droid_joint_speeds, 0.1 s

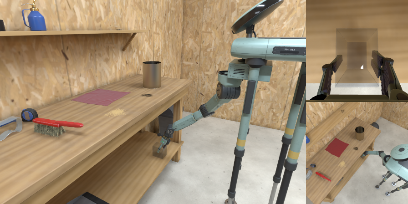R joints 59 49 -110 58 -130 35 23, 768 -165 316, 38 0 -93, -1 -100 -1, 79. Torso joints 586. Camera 63 1182 1345, 47 -81 -35, -87 -50 -1

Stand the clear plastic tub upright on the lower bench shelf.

[-0.07, -0.04, 0.02, -0.13, 0.05, -0.07, -0.06, 0.41, 0.000]
